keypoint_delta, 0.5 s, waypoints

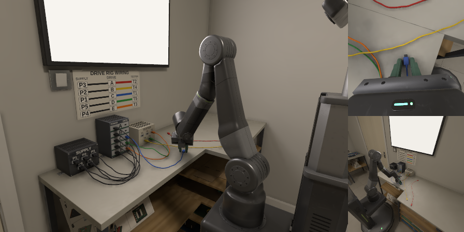R 61 444 988, 9 87 49, 98 0 -18, 23. Base. Camera 459, 0 25 97, 100 -2 0

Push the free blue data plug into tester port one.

R499490501519499495475499504 B500500500
